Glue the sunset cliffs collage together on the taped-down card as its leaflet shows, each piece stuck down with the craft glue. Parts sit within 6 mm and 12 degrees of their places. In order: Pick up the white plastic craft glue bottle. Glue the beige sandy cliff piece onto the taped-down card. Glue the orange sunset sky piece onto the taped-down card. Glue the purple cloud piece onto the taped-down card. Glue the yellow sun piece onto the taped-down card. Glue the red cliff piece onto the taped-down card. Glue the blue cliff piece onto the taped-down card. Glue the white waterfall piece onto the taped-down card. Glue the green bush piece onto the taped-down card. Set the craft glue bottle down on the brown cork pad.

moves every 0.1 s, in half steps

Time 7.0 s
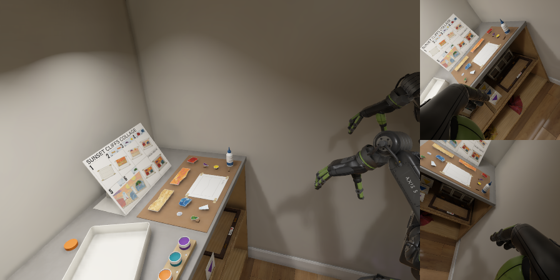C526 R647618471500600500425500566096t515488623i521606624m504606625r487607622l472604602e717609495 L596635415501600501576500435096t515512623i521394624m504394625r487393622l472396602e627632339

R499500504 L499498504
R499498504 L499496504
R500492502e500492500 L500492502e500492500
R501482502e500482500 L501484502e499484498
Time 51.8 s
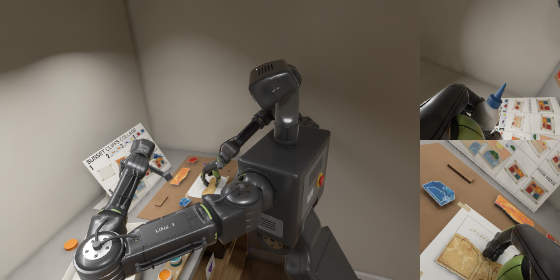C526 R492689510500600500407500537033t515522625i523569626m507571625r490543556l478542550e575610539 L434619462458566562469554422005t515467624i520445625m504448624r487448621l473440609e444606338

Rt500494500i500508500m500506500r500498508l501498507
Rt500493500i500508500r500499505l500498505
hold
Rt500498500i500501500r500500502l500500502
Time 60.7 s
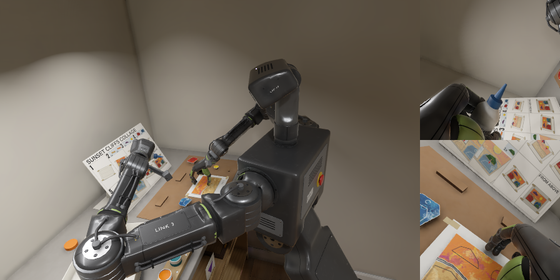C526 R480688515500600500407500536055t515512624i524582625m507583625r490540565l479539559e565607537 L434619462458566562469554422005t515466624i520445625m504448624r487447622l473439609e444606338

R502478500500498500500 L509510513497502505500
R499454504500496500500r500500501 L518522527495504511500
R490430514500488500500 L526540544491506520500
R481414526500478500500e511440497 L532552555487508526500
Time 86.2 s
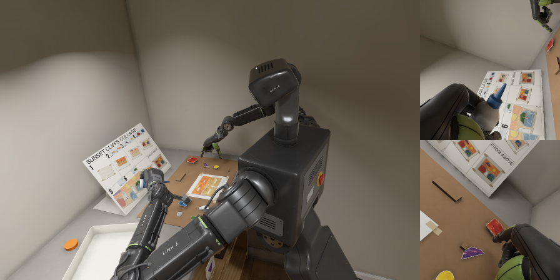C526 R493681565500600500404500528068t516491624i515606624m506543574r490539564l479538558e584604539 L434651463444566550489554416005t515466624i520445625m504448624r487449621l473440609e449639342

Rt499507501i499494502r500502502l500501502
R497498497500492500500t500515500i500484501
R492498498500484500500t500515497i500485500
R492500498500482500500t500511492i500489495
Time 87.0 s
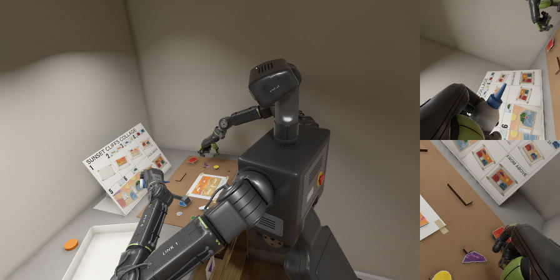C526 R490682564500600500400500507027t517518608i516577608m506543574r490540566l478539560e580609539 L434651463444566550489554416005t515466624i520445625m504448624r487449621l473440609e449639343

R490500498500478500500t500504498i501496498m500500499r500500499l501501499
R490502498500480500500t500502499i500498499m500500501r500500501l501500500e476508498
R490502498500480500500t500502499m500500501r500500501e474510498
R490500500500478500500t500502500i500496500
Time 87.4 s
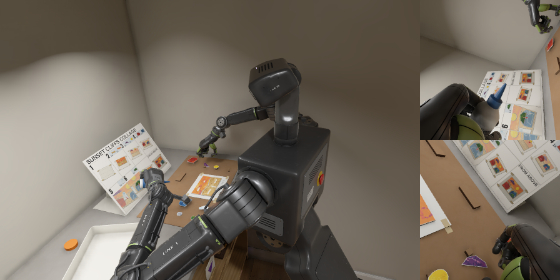C526 R488683564500600500400500491022t516522606i516574608m506543575r490540566l479539560e576612539 L434651463444566550489554416005t515466624i520445625m504448624r487449621l473440609e449639342

R490502498500478500500t500499500i500498499m500500499r500500499l500500499
R490500498502480500500t500501500i500497500r500500499l500501500
R490500498502480500500t500500499i500498500l500500499
R492500498500480500500t500501500i500499500r500500501l500500501
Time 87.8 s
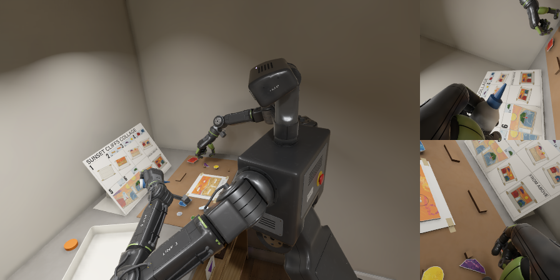C526 R485683564500600500403500475019t516523606i517571607m506543574r490540566l479539559e571615538 L434651463444566550489554416005t515466624i520445625m504448624r487449621l473440609e449639342

R490502498500480500500t500502500i500498500r500500499l500500499
R490500498500480500500t501501500i500500501m500500501r500500501l500500501
R492500498500482500500t501500500i500501500
Ri500501500r500500501
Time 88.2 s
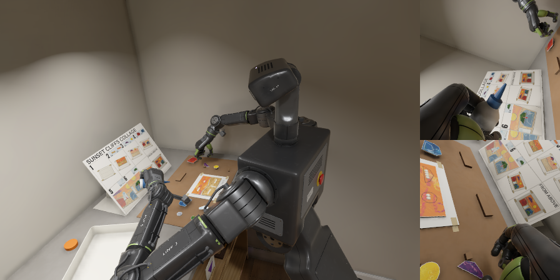C526 R483684564500600500407500462018t517524606i517570608m506543574r490540566l479539560e564618536 L434651463444566550489554416005t515466624i520445625m504448624r487449621l473440609e449639342

hold
Rl500500499
hold
R501500496 Lt498493498r500501500l501501500
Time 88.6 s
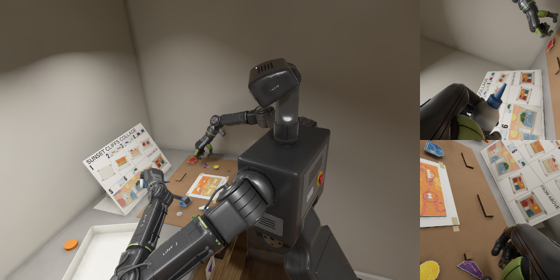C526 R483684564500600500408500460019t517523606i517571608m506543575r490540566l478539560e564618536 L434651463444566550489554416005t515466624i520445625m504448624r487449621l473440609e449639342

R504510493
R507524487500498500500
R509532488
R509536490
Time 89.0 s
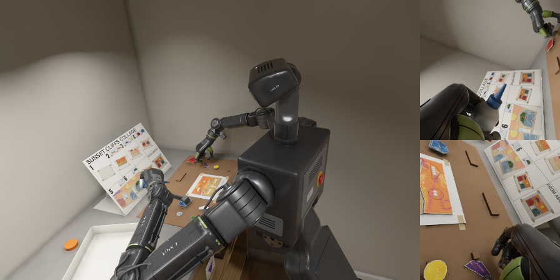C526 R484689563500600500409500459019t517523606i517571608m506543575r490540566l478539559e564621536 L434651463444566550489554416004t514466624i520445625m504448624r487448622l473439609e449639342

R506530493
R503522495
R501510496
hold
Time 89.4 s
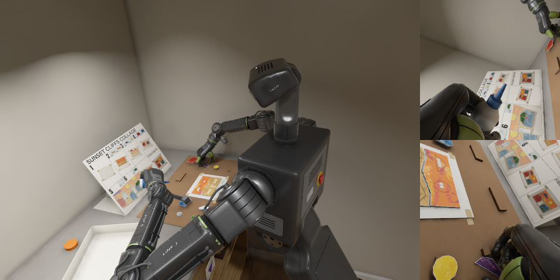C526 R484694562500600500409500459019t517523606i517570607m506543575r490540566l478539559e564624535 L434651463444566550489554416004t514466623i520445625m504448624r487448622l473439609e449639342

Lt500494498r500502499l500502499
Rt500505500i500495500
hold
Ri500495500
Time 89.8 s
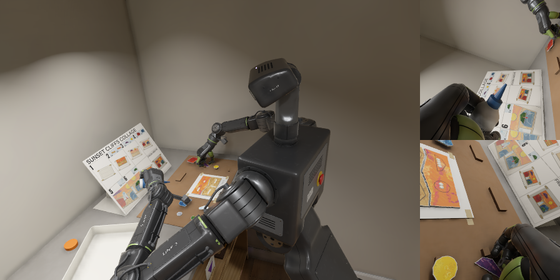C526 R484694562500600500409500459013t517527606i517567608m506543575r490540566l478539559e564624535 L434651463444566550489554416004t514466623i520445625m504448624r487449621l472440608e449639342

Ri500495500
Rt500501500i500495500
Rt500502500i500495500
Rt500503500i500495500
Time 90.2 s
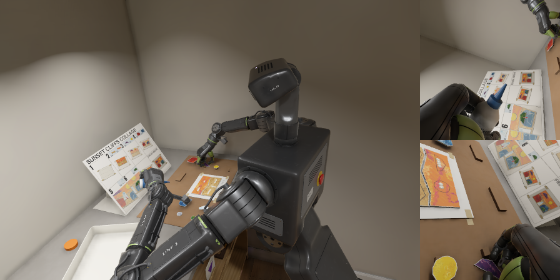C526 R484694562500600500409500459009t517529606i518562608m506543575r490540566l478539559e564624536 L434651463444566550489554416004t514466623i520445625m504448624r487449621l472440608e449639342

Rt500504500i500495500
Rt500501500i500499499
Rt501502499i501497498m500500499r500500499
Rt501503498i501496497m500500497r500500497l501500497
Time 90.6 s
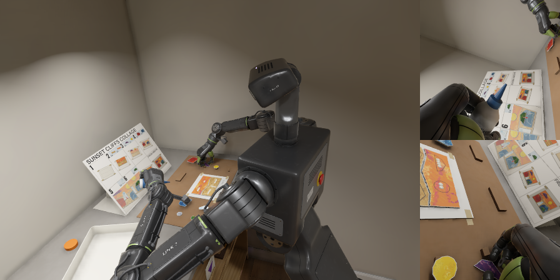C526 R484694562500600500409500460007t517531607i518561608m506543574r490540566l478539559e564623536 L434651463444566550489554416004t514466623i520445625m504448624r487449621l472440608e449639342

hold
Rm500500497r500500497
Rm500500497r500500497l501500498
Rm500500497r500500497l500500498
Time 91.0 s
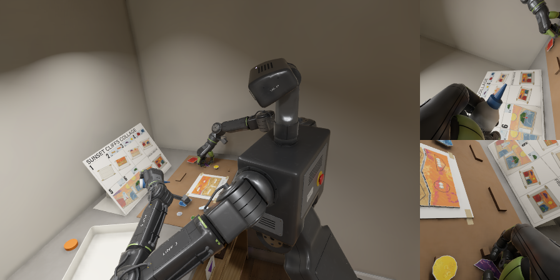C526 R484694562500600500409500459006t518531607i518561608m506543571r490540563l479539556e564623536 L434651463444566550489554416004t514466623i520445625m504448624r487449621l472440608e449639342

hold
R501490496m500500497r500500497l500501498e498490501
R501480494
R499464487500502500500 Lt501494499l501501500
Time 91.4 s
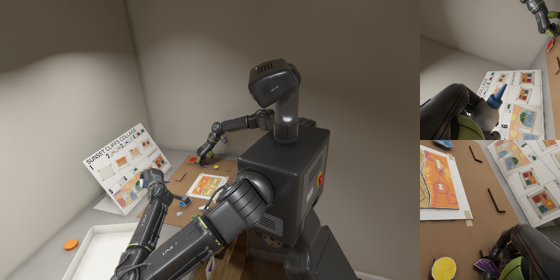C526 R484693562500600500409500459006t518531607i518561608m506543567r490540560l479540554e565622536 L434651463444566550489554416004t514466623i520445625m504448624r487449621l472440608e449639342

R498456477500504500500m500501498r500501499l500501499
R496464460500514500500t499501498
R492478442500524500500t499500499i500497499r499502500
R491488430500532500500m500500501l500500501e523460508
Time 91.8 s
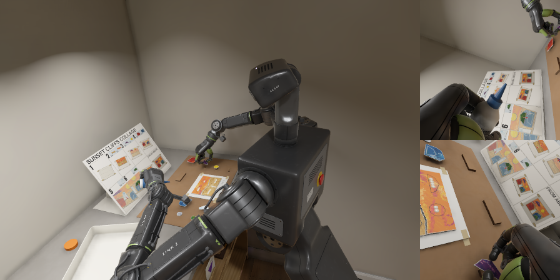C526 R483686555500600500406500467007t518531606i518561608m506544565r490541558l479541553e571616538 L434651463444566550489554416004t515466623i520445625m504448624r487449621l473440609e449639342

R488494425500536500500t500501499m500500502r500500501
R489496427500534502500
R491496430500530502500t500503499i501496499
R494496435498528500500i501495498
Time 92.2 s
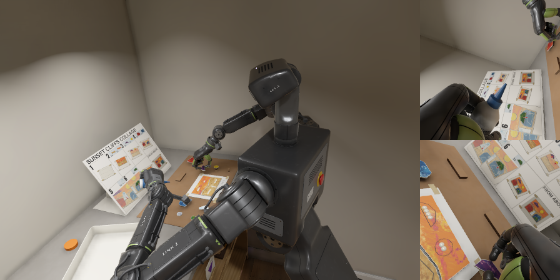C526 R481686540500600501400500491007t517530606i518561608m506544567r490541559l478541554e572605539 L434651463444566550489554416004t515466623i520445625m504448624r487449621l473440609e449639342

R493498438498528500500t500504498m500500499r500501499e483476496
R493498438498528500500m500500498l500500499e486512499
R494498435498530500500r500501498e492532500 Le500498500
R491496430500534500500
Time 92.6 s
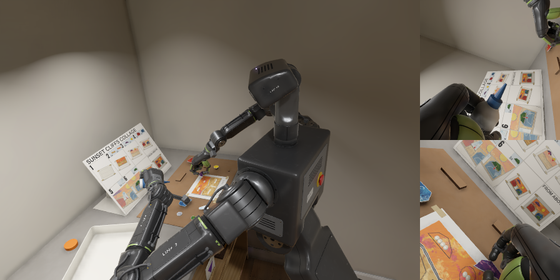C526 R479686525501600500401501515007t517531607i518561609m506544565r490542558l478541553e569605538 L434651463444566550489554417004t515466623i520445625m504448624r487449621l473440609e449639343

R490504425500536500500
R488506425500534502500
R491510438500526502500
R493512453500516500500
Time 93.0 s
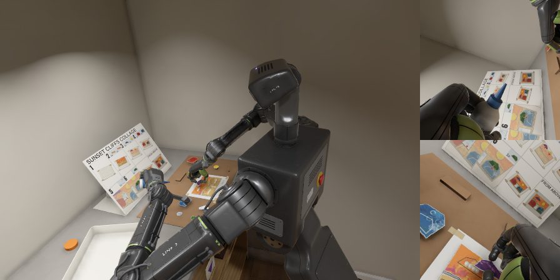C526 R476687510500600500407500537007t517531607i518561609m506544565r490542557l478541553e561612536 L434651463444566550489554416004t515466623i520445625m504448624r487449621l473440609e449639343

R498508475500508500500t500503498
Rt500502498i500496498r500500501
Rm500500502l501500501
R502498499500500500500i501496498r500499502
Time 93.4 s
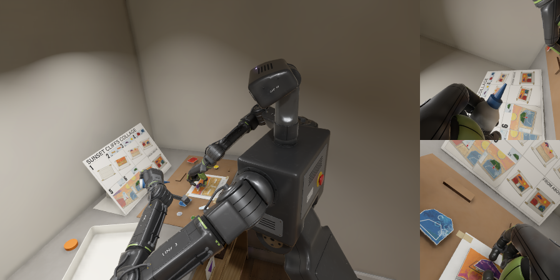C526 R475689507500600500409500541007t517531607i518561609m506544565r490542558l478541553e559614536 L434651463444566550489554416004t515466623i520445625m504448624r487449621l473440609e449639343

Rl501500502
hold
R502508500500502500500
R500518502 Lt499494498
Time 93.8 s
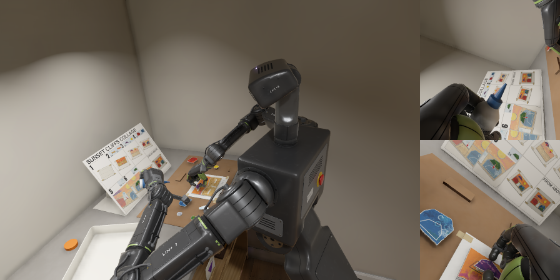C526 R475689507500600500409500541007t517531607i518561609m506544567r490541560l479541554e559614535 L434651463444566550489554416004t515466623i520445625m504448624r487449621l473440609e449639343

R500520502
R502514500e491504496
R502508500
R502500500t500501499m500499501r500500501
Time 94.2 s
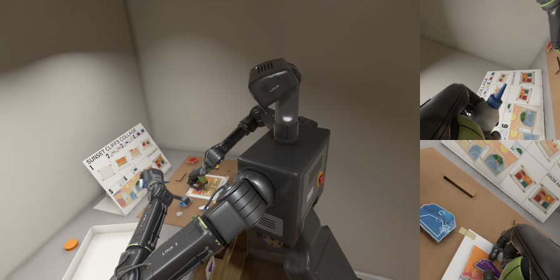C526 R475693507500600500409500542007t517531607i518561609m506544567r490541560l479541555e557615535 L434651463444566550489554416004t515466623i520445625m504448624r487449621l473440609e449638342

Ri500498499m500500501r500500501
R502496499t500499500i500501500m500501500r500500499
Rt500497501i500503500m500501499r500500499
R502496499t500494501i500505500
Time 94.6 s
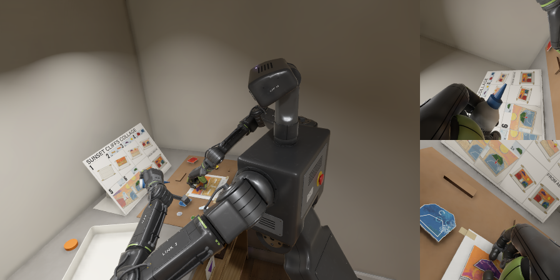C526 R475693507500600500409500542009t517530607i518562609m506545567r491541560l479541555e557615535 L434651463444566550489554416004t515466623i520445625m504448624r487449621l473440609e449639342

Rt500496500i499506499m500499503r500500502l500500502
Ri499504499m500499505r499500503
Ri499501499m500499505r499500503
Rm500500504l500500502
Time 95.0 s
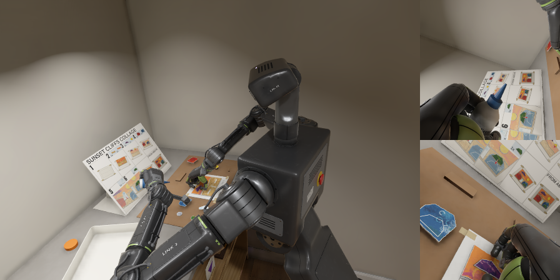C526 R475693507500600500409500542015t517526607i517568608m506544571r490541562l479541557e558615535 L434651463444566550489554416004t515466623i520445625m504448624r487449621l473440609e449639342

R502498500r500500502
R503498503r500500502
Rm500500501l500499501
Rr500499501
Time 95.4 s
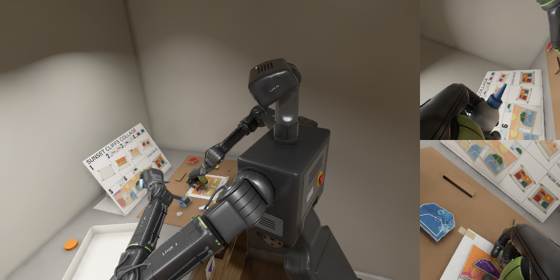C526 R475693508500600500409500542015t517526607i517568608m506544574r490540565l478540559e558615535 L434651463444566550489554416004t515466623i520445625m504448624r487449621l473440609e449639342

Rr500499501
Rl501499501
R502492500r500500501
R503474503500498500500
R510462517500492500500t499494500i499506500
R521466540500480502500
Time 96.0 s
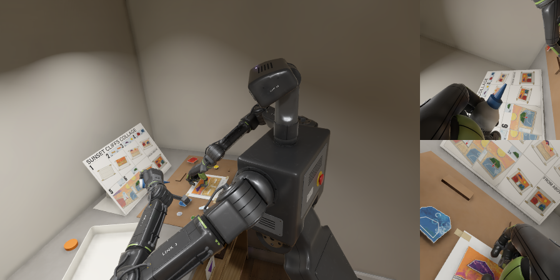C526 R475689508500600500409500541015t517526607i517568608m506544574r490540566l479539560e560612536 L434651463444566550489554416004t515466623i520445625m504448624r487449621l473440609e449639342

R531478559498470501500
R533486568498466500500
R532490570500464502500e548464506 Le498500501
R531492565500466502500e534462502
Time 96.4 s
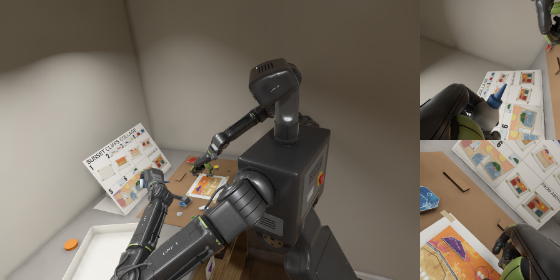C526 R481685521500600499402500519023t516520607i516574608m506544574r490540566l479539560e573606539 L434651463444566550489554416004t515466623i520445625m504448624r487449621l473440609e449639342

R530492563500468502500e529472501
R524492560500472502500e529492501
R525494558500472500500e528522503
R529494559500470500500e534540502
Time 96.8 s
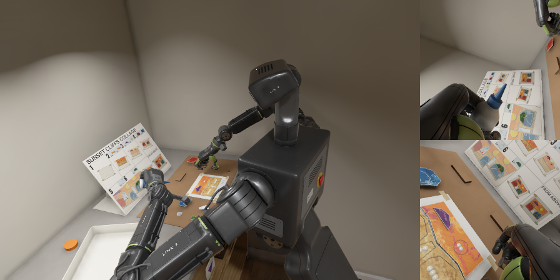C526 R488684536499600498400499494023t516520607i516574608m506544574r490540566l479539560e580604539 L434651463444566550489554416004t515466623i520445625m504448624r487449621l473440609e449638342

R532494564500466502500
R533496566500464502500
R531492565500464502500
R527492556500468500500 Lt500494499r501502499
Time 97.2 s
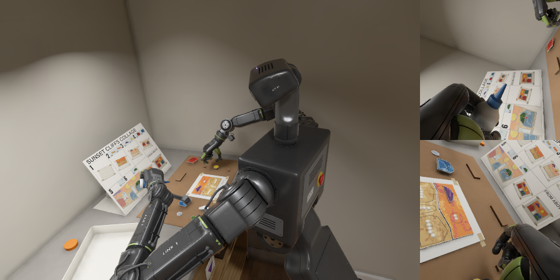C526 R494683549498600497404497472023t516520607i516574608m506544574r490540566l479539560e584612539 L434651463444566550489554416004t515466623i520445625m504448624r487449621l473440609e449638342

R520494542500474500500
R512496526500484500500
R506498510
hold
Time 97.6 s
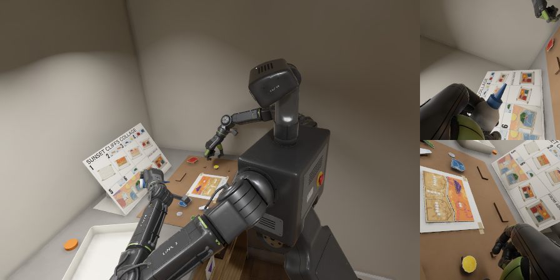C526 R497682557498600496410497457023t516520607i516574608m506544574r490540566l479539560e582615539 L434651463444566550489554416004t515466623i520445625m504448624r488449621l473440609e449638342

hold
hold
hold
R501496496
R499496496
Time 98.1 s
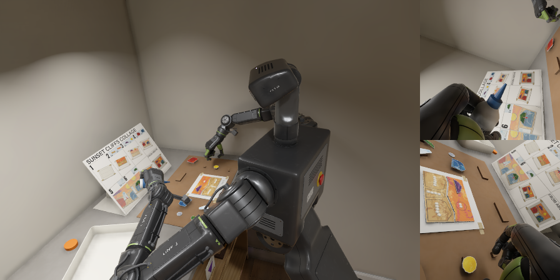C526 R497682557499600496410497457023t516520607i516574608m506544574r490540566l479539560e582615539 L434651463444566550489554416004t515466623i520445625m504448624r488449621l473440609e449638342

hold
hold
R503500497
R505510489502494500500
R507522479504488499500
